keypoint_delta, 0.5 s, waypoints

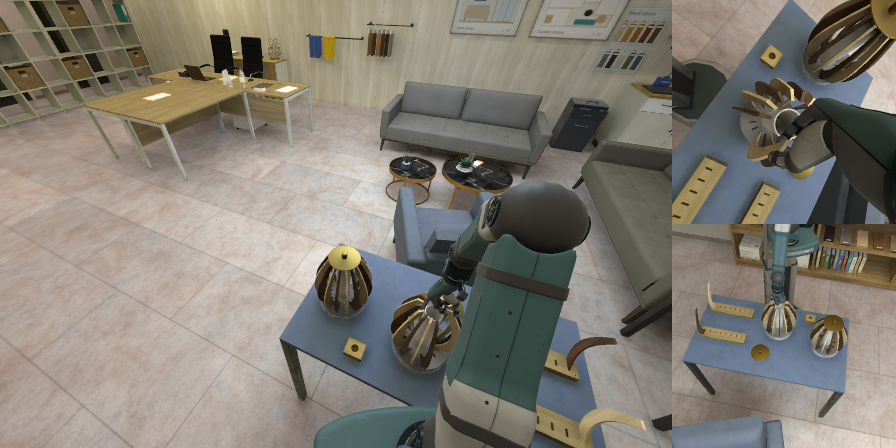R 350 732 413, 50 80 -34, -66 60 45, 4, tips 16 32 124, 16 61 126, 6 40 64. Base. Camera 1820, 0 66 75, 100 0 0

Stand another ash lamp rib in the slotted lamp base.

R500506499497503504503497500t500511496i501488496m500500500 B500500500
